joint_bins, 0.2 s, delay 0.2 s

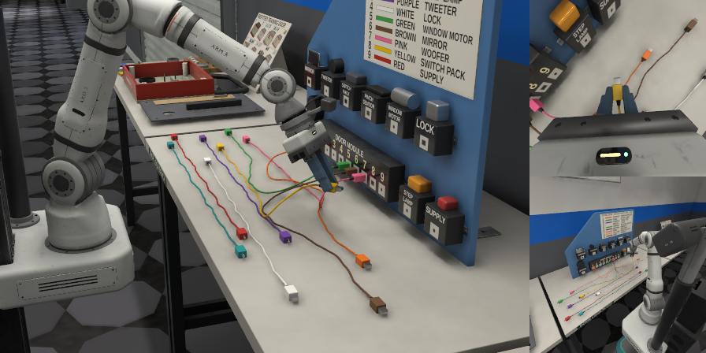R joints 31 15 105 -16 30 27, 552 -328 118, 36 -37 -85, -72 -69 0, 17. Torso joints 365. Base. Camera 36 -1516 604, 29 90 -34, 95 -31 -1

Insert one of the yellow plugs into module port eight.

122 127 125 151 130 89 0 128 128 128 128
